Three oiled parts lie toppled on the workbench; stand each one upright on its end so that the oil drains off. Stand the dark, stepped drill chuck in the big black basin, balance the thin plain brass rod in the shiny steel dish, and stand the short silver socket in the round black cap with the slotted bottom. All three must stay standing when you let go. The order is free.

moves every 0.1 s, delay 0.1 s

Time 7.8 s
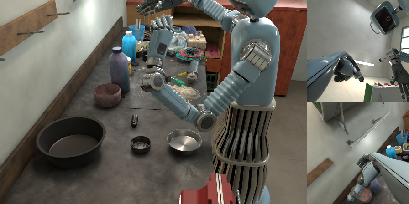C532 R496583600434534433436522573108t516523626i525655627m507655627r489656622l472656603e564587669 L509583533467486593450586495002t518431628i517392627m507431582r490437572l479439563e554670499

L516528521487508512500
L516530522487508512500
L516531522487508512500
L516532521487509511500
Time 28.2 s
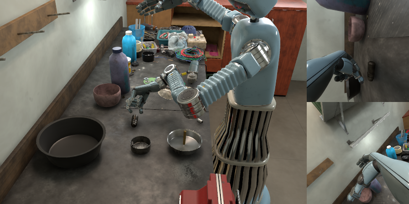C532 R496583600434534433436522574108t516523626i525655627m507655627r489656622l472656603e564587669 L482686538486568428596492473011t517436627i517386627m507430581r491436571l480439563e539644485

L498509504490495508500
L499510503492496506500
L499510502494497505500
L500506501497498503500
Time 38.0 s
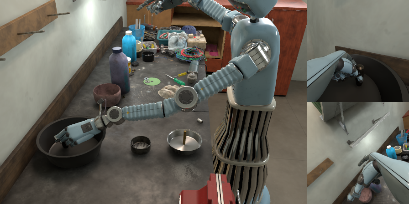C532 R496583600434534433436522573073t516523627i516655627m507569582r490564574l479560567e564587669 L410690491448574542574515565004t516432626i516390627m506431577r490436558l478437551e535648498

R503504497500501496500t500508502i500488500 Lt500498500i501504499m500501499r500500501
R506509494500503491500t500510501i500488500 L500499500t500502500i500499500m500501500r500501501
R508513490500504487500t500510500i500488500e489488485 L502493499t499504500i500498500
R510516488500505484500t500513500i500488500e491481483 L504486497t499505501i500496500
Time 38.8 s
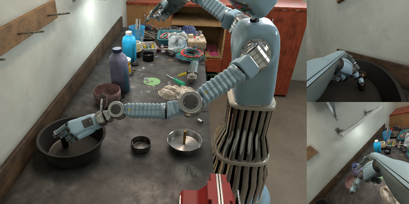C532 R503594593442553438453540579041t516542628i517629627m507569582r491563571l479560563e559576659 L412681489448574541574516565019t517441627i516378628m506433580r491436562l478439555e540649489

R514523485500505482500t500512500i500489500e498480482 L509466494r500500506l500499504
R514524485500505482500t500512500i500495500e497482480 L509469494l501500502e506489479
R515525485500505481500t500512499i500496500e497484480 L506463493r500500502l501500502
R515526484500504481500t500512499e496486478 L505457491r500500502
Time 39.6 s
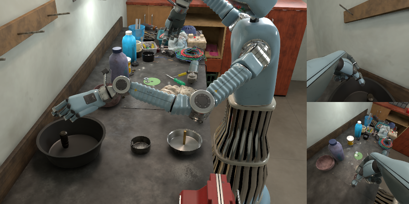C532 R517618579470578445494556583015t517559627i517612627m507570582r491563571l479560563e556563641 L420648480447574542574516565022t517443628i516378628m507432581r491437572l479439562e545638471

R515529484500505482500t499501500i499500500m500499500r500501500l501500500 L519463468500501500500
R516530483500505483500t499502500i500499500m501499498r500500499l501500499 L520464467
R516531483499505483500t499500500i500501500m501499500r500500502l501500501 L520465466
R516531483499505482500t499502499i500502500 L520465466
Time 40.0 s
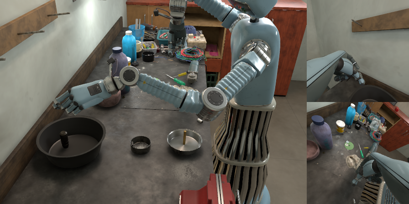C532 R524629573485583447514555582012t517562627i516611627m506570581r491563570l480560562e548569632 L427634467448574542574516565022t517443628i516378628m507432581r491437572l479439562e552629460

R516531484499505482500 L521466466
R516531484499505482500 L521467466
R516531483499505482500m500499500 L519470468
R516531483500505483500 L517473471e514480490
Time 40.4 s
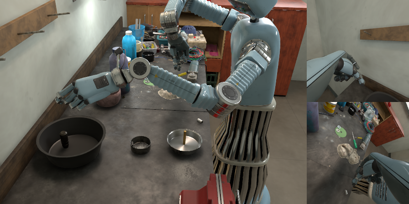C532 R533645564507584446537548580011t518564627i516613627m507570582r491563571l480560562e540580625 L437617450448574542574516565022t517443628i516378628m507432581r491437572l479439562e560620453

R516532484500505483500 L515478476
R516533484499505482500 L513482481
R516533484499505482500e493535483 L507490489
R516533484499505483500
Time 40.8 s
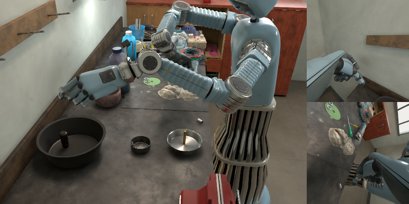C532 R540659556525580445555535576011t517564627i516613627m507570581r491563571l480560562e535595617 L444607439448574542575516565022t517443628i516378628m507432581r491437572l479439562e565613449

R516533484499505483500
R516533484499505483500
R516534484499505483500
R515534485499505484500
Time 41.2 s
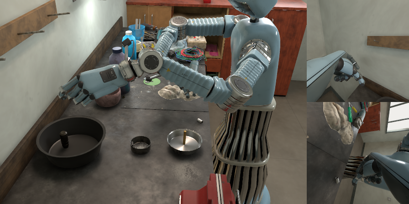C532 R548674549542570442568518571011t517564627i516613627m507570581r491563571l480560562e534613609 L444606438448574542575516565022t517443628i516378628m507432581r491437572l479439562e565613449

R514533487499505486500
R513531488500504488500t499500500m499500500
R510528491500502493500
R506523495
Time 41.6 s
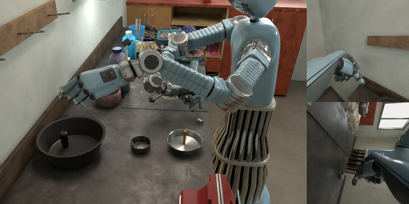C532 R555688543553558438575501566011t517564627i516613627m507570581r491563571l480560562e538631600 L444606438448574542575516565022t517443628i516378628m507432581r491437572l479439562e565613449

R503513498
R501504500500501501500m500499500
hold
Rm501499500
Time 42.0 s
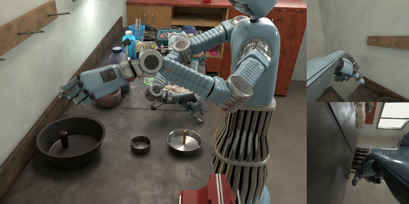C532 R557694541553557438576500565012t517564627i516613627m506570581r491563571l480560562e540635597 L444606438448574542575516565022t517443628i516378628m507432581r491437572l479439562e565613449

R500500500t499504499i500497500
R501505501t500502500m501499499r499500499l500500499
R502511502t499503500m500499500r499500500l500500501
R502513502i500497500m500499499r500500499l501500499
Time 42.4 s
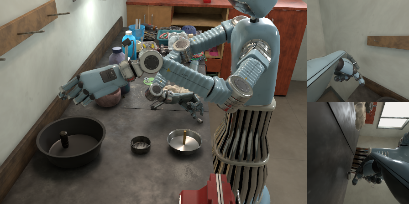C532 R557695541553558438576501565009t517566627i516611627m507570581r491563571l479560562e540636597 L444606438448574542575516565022t517443628i516378628m507432581r491437572l479439562e565613449

R502512501t500499500i500499500m500500501r500500501l501500501
R501511500t500501499
R500509500
R500505501
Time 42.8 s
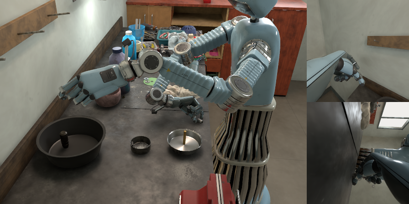C532 R557701541553557438576500565008t517565627i516610627m507570581r491563571l479560563e542639595 L444607438448574542575516565022t517443628i516378628m507432581r491437572l479439562e565613449

Rm500499500
hold
hold
R500500500t499501502i500495500
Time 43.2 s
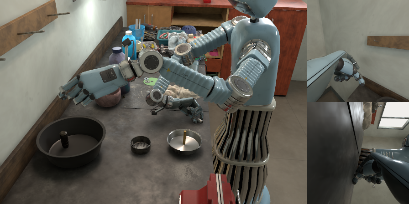C532 R557702542553558438576501565006t517568626i516610627m507570581r491563572l479560563e542640595 L444606438448574542575516565022t517443628i516378628m507432581r491437572l479439562e565613449

Rt499504500
Rt499506499i500495500
Ri500495500
hold
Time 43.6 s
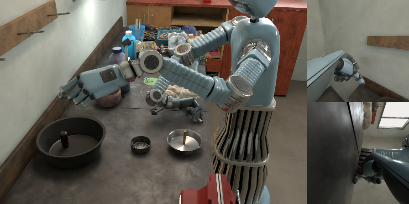C532 R557702541553558438576501565001t517571627i516607627m507569581r491563572l479560563e542640595 L444607438448574542575516565022t517443628i516378628m507432581r491437572l479439562e565613449

Rt499503500i501495500
Ri501495500
hold
Rt499498501i501495500
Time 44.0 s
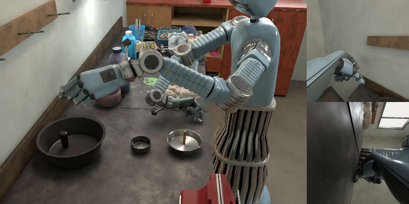C532 R557702542553557438576501565000t518574627i517605628m506568582r491563572l479560563e542640595 L444606438448574542575516565022t517443628i516378628m507432581r491437572l479439562e565613449

Rt498499500i500494499l501500499
Rt499502498i501492498m501500497r500500497l501501497
Rt499505497i501491498m501499496r500500496l501500496
Rm501499496r500500496
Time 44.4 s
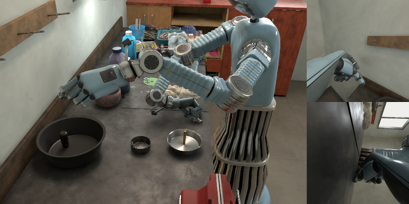C532 R557702541553557438576501565000t517574626i517602627m507567581r491563570l479561561e542640595 L444607438448574542575516565022t517443628i516378628m507432581r491437572l479439562e565613449

Ri501493499m500499496r500500496l501500496
Rm500499496r500500496
R500497500m500499496r500500496l501500497
R500493500m501499496r499500496l501500497
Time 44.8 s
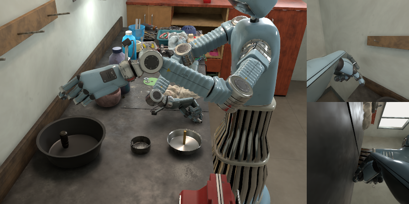C532 R557702542553558438576501565000t517574626i517601627m507567578r491562565l479561557e542640595 L444606438448574542575516565022t517443628i516378628m507432581r491437572l479439562e565613449

R501489500i501495499m501499496r499500496l500500497
R501486500500499500500t499503499i500497499m500499496l500500497
R498482498498496503500i500497500m500499496r499502499l500501499
R495479496496493506500t500502500m500500497
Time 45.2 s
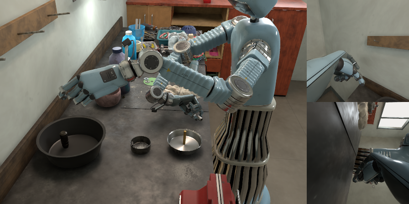C532 R557697541553558438575501566000t517573626i517601627m507567574r490562561l479561553e541637597 L444606438448574542575516565022t517443628i516378628m507432581r491437572l479439562e565613449

R492483494494490508500m500501497r500502501l501500501
R491489493493487510500t500504499
R490492491493486510500t500504499
R490493491493487511500t500503499r500500501l501500501
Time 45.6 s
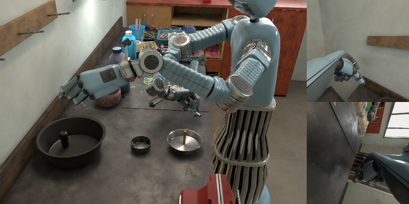C532 R553690539555560442562517577000t517573627i517601628m507568572r491564562l479561554e539629594 L444607438448574542575516565022t517443628i516378628m507432581r491437572l479439562e565613449

R490493491493487511500m500500501
R489494491493487511500t500503499
R488494490493487511500
R488494489492487511500e500480491
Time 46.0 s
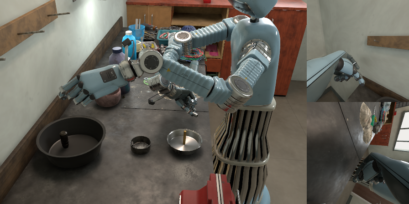C532 R548688535557563447541535584000t517573627i517601628m507568572r491564563l479561555e539622588 L444607438448574542575516565022t517443628i516378628m507432581r491437572l479439562e565613449

R488495489492487512500e500481492
R488495490493487512500
R487495490493487511500r499500501
R487496490493487511500
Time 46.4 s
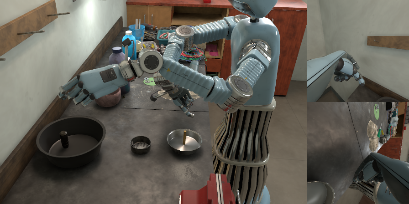C532 R544686530556567451519548586000t517573627i517601628m507568572r491564563l479561555e539615584 L444606438448574542575516565022t517443628i516378628m507432581r491437572l479439562e565613449

R487496489493487511500
R487495489492487511500t501503499
R487495489492488512500
R487496489492488512500
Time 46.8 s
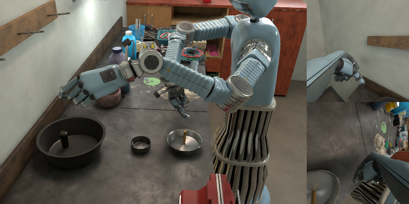C532 R537684525554571455489559580000t517573626i517601628m507568572r490563563l479561555e540609583 L444607438448574542575516565022t517443628i516378628m507432581r491437572l479439562e565613449

R487496489493487511500
R486496489493487511500
R486497489492487511500
R486497489492487511500
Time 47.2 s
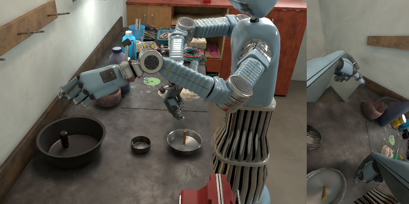C532 R530683520550575457464563568000t517573626i517601628m507568572r490563563l479561555e539604583 L444607438448574542575516565022t517443628i516378628m507432581r491437572l479439562e565613449

R486496489493487511500t500504499m500500499r500500499l501500499
R487497488493487512500i501495499m500500498r500501498l501500498
R487497488492487512500t500505498m500500497r500501497l500500497
R486497489492487511500i501494498m500500496r500501497l500501497
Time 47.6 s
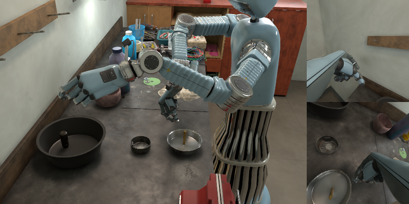C532 R524682514546579459440562551000t517573627i517601628m507569571r490564562l479562554e539601585 L444607438448574542575516565022t517443628i516378628m507432581r491437572l479439562e565613449

R485497490492488511500m500500496r500501497
R486498489492488511500
R486498489493487511500l501500499
R486498489493487511500
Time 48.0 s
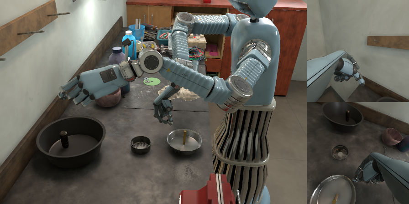C532 R517681509541581458422555530000t517573626i517601627m507569567r491565559l478562552e538600588 L444607438448574542575516565022t517443628i516378628m507432581r491437572l479439562e565613449

R486498489492487511500
R486498489492487511500
R486498489492487512500
R487499489492488512500
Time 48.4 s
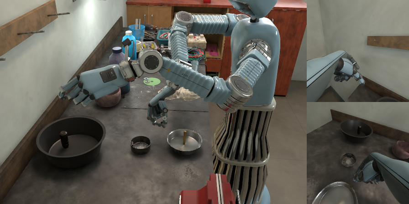C532 R510680504535583457410542507000t517573626i517601627m507569567r491565558l479562551e537600591 L444606438448574542575516565022t517443628i516378628m507432581r491437572l479439562e565613449

R486500490492488511500
R486500490492487511500
R486500490492487511500
R486500490492487511500
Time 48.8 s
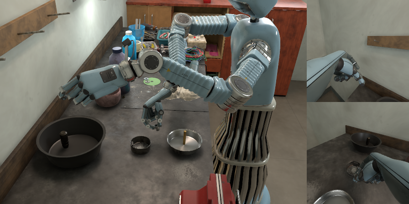C532 R504680499530584454405526484000t517573626i517601627m507569567r491565558l479562551e536603595 L444607438448574542575516565022t517443628i516378628m507432581r491437572l479439562e565613449

R485501490492488511500
R485502490492488511500
R486502490492488511500
R486503490492488511500
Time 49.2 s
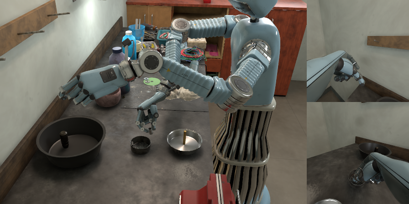C532 R498681494526583451407507463000t517573626i517601627m507569567r491565558l479562551e535610598 L444607438448574542575516565022t517443628i516378628m507432581r491437572l479439562e565613449

R487505491493489509500
R489508493494492508500e504533504
R491513494496495505500e506535501
R493516496498498502500e507530497
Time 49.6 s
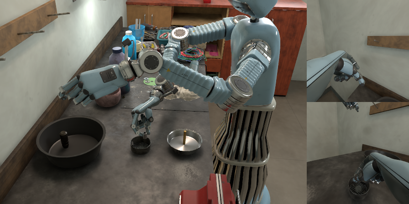C532 R493683490523582448414491449000t517573626i517601627m507569567r491565558l479562551e536622600 L444607438448574542575516565022t517443628i516378628m507432581r491437572l479439562e565613449

R496511498e505518498
R499504500e502508500
Rt501504499i501496499m500500499r499500499l500500499e501503501
Rt500503499i500497499m500499500r499500500l501500500
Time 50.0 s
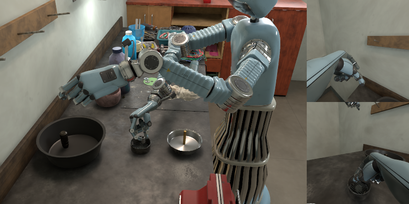C532 R491687489523582447415490448000t517573626i517601627m507569567r491565558l479562551e538629599 L444607438448574542575516565022t517443628i516378628m507432581r491437572l479439562e565613449

Ri500498500m500499502r500499502l501499502
R500500500500500501500t500503499m500499504r500499504l501499503
R500500500500500503500m500500504l501499503
R501502500501500505500r500500503l501500502
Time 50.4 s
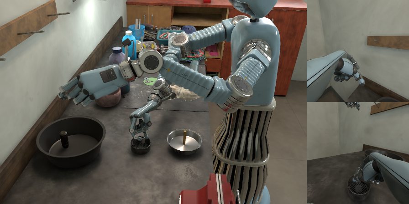C532 R491687489522582447415490448000t517573626i517602628m507568569r490564560l479561553e538630599 L444607438448574542575516565022t517443628i516378628m507432581r491437572l479439562e565613449

R501505500502499506500
R500508499501499505500e505517500
R499511500e506519499
R499512500500500501500m500500501l501500501e506516498
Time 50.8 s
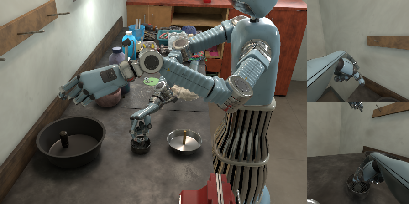C532 R491690488516584449417484447000t517573626i517602628m507568571r491564563l479561555e540635599 L444607438448574542575516565022t517443628i516378628m507432581r491437572l479439562e565613449

R500512500e506514497
R500512500e506514498
R500509501e506512498
R501507501m500500501e504509498
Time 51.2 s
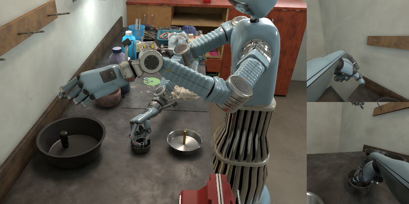C532 R490696488516585449417484447000t517573626i517602628m507568572r491564563l479561556e542641598 L444607438448574542575516565022t517443628i516378628m507432581r491437572l479439562e565613449

R500503500e503505499
R500502500
Ri500496499
Rt500503499i501495499m500500499r500500499l501500499
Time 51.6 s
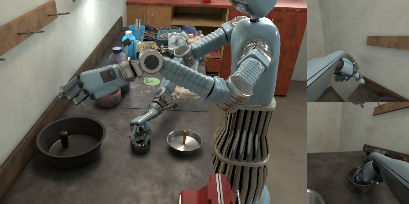C532 R490697488516585449417483447000t517573626i517602628m507568572r491564563l479561556e543644598 L444606438448574542575516565022t517443628i516378628m507432581r491437572l479439562e565613449

Ri500496499l500500499
Rt500501500i500499500
Rt500499500i500501500m500500501r500500501l500500501
Rt500497500i499504500r500500501
Rt500496502i499505500
